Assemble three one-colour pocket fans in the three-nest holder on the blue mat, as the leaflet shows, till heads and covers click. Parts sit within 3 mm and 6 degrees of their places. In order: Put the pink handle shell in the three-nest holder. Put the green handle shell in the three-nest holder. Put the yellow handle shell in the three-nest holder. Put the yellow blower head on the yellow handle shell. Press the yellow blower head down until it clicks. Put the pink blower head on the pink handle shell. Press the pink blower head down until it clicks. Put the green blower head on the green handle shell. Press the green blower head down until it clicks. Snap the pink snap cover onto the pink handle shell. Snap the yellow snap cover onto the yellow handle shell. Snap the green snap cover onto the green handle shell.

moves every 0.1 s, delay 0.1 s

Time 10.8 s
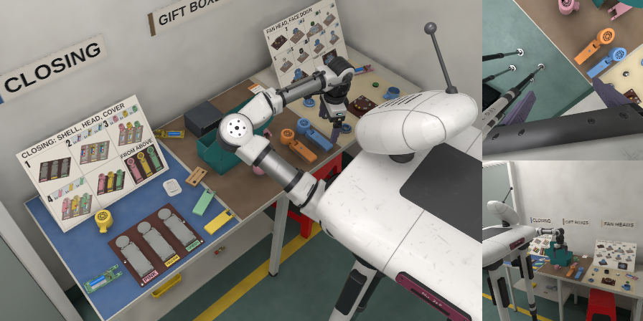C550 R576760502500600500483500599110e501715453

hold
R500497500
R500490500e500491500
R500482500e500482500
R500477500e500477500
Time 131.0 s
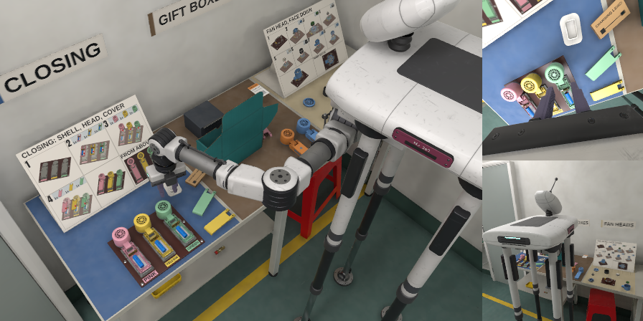C550 R448788462494600498591506541039e529727416

R500459550497537509500e493481509
R503462553495538509500e490478513
R506466554494538508500e488482515
R512471554492539506500e486483518
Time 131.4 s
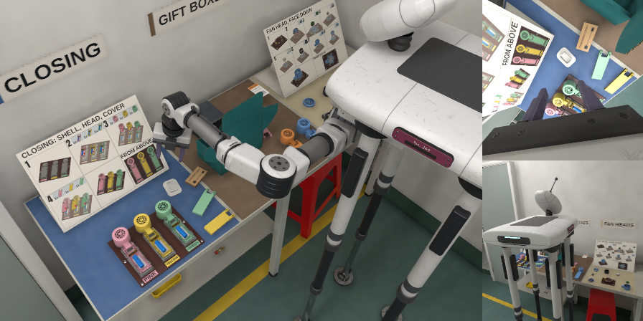C550 R449771484480598500597520486059e527719420

R517474554490540504500e484482522
R523479554488540501500e483480526
R527484554487539498500
R532488553486539496500
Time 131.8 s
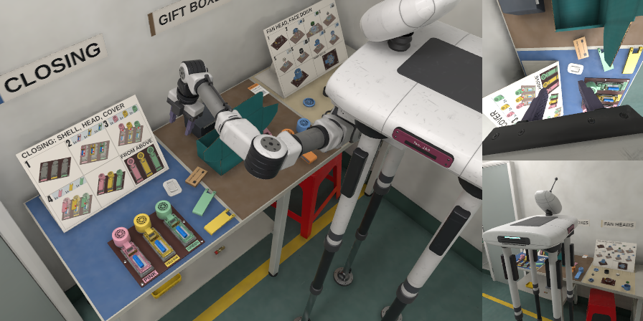C550 R458761507475597499571517431059e520711429

R535492551486539494500e479486538
R539496550486538491500e479488542
R541498549487537489500e478493546
R543500548488537487500e479498548
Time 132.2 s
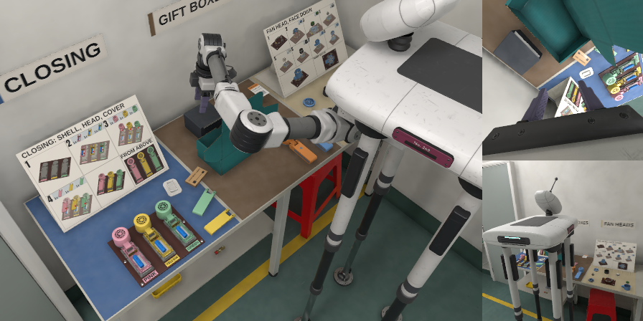C550 R474758529482598490522494403059e511705445

R544502547488537485500e480501552
R544502547489536484500e482505555
R544503547491536484500e485508556
R544506545493536483500e489511556
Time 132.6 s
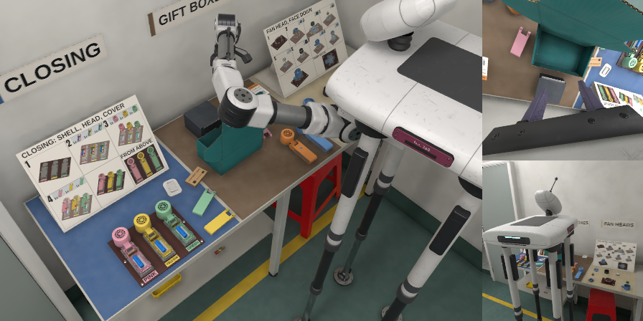C550 R493758549496598480465479409059e503705468

R543511543494534482500e495504555
R541518540495532483500e498507552
R538525535497529484500e500510547
R533536526498524486500e500514536
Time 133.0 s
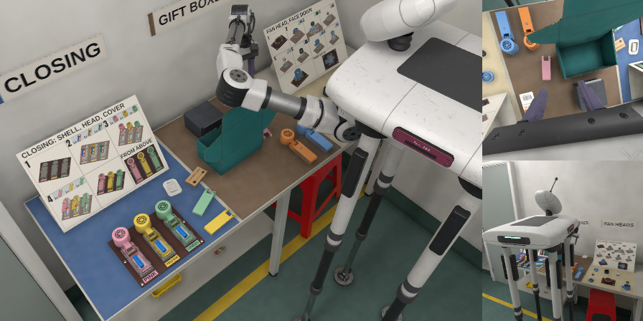C550 R511764567508595470421487440059e500708492

R526543518499518488500e499520527
R518548508500512492500e496528515
R512548501500507496500e496527508
R507541497
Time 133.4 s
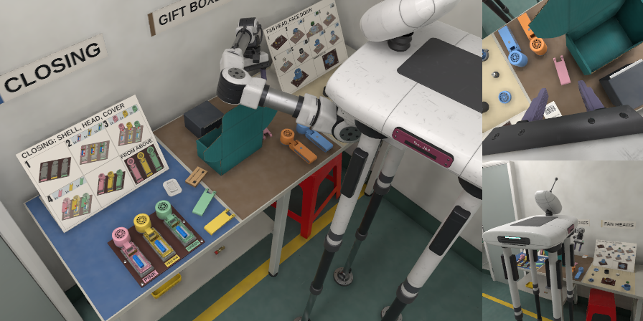C550 R521783573514593465408499461059e500717504

R503530496
R501516497
hold
hold
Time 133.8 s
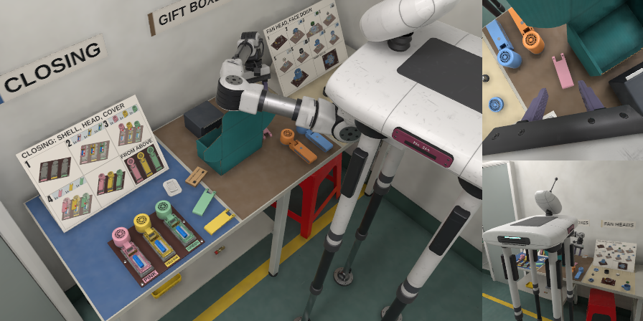C550 R523794572514593465407500462059e498724504

hold
hold
Re501495501
Re503483503
Re507468507
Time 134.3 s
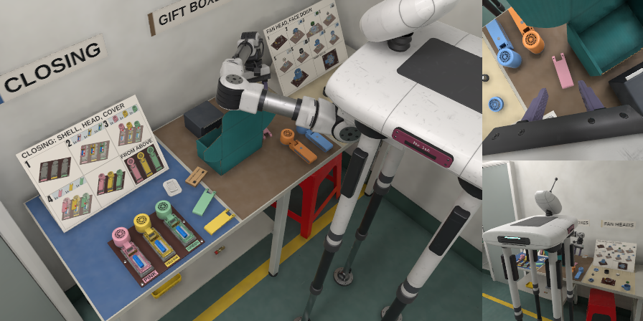C550 R523793572514593465407500462059e499724504

R500500500e510462508
Re512464510
Re514465511
Re516466512
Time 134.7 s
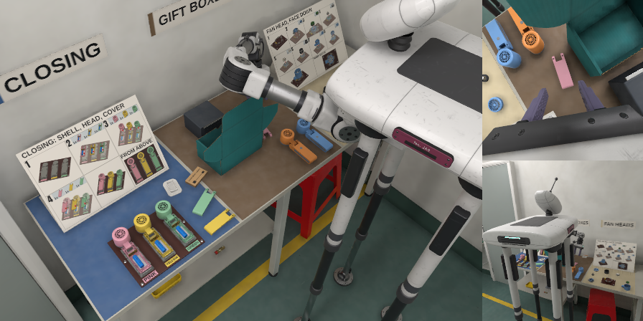C550 R523794572514593465407500462059e502709508

Re517468513
Re518471513
R499499501e512481509
Re505493504
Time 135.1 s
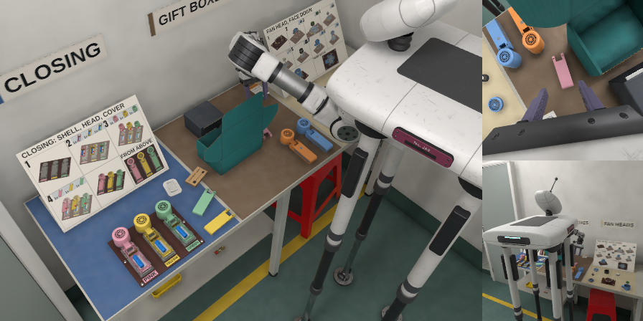C550 R523794572514593465408500462059e510696513

hold
hold
hold
R502512495e491514495
R504525491e482529488
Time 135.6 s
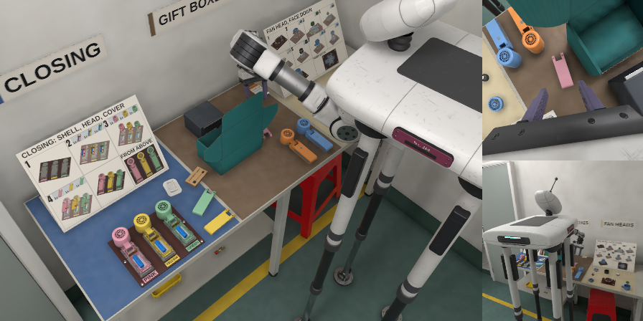C550 R522793572514593465408500462059e511694514

R505536487e478541486
R506539486e482539488
R506534488
R504525491
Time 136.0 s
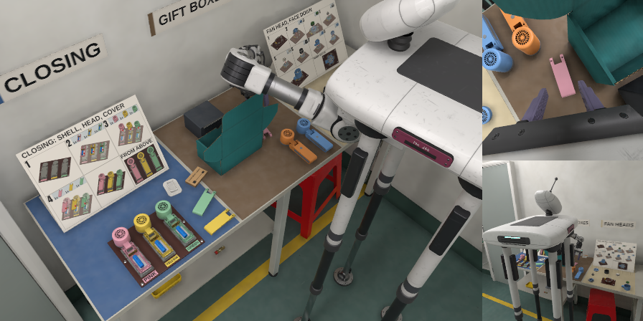C550 R524807567514593465408500462059e503709509

R502513495
hold
R500500500
R500500500
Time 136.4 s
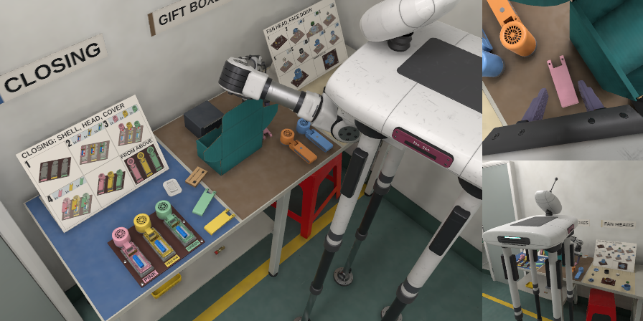C550 R526814564514593465408500462059e502713509

R500501500500500500492
R501508498
R502515495500499499500
R502516494
R502513495
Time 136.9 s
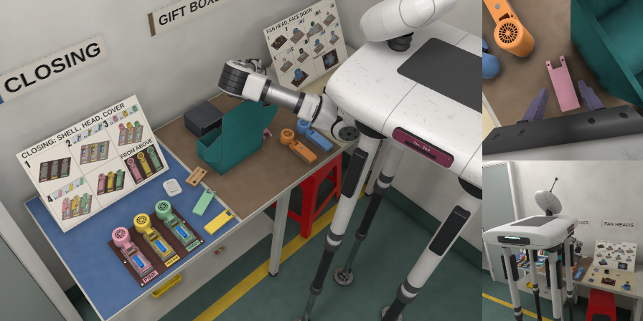C550 R526818563515592465408501461055e501715509

R501508497
hold
hold
R500500500500500500460
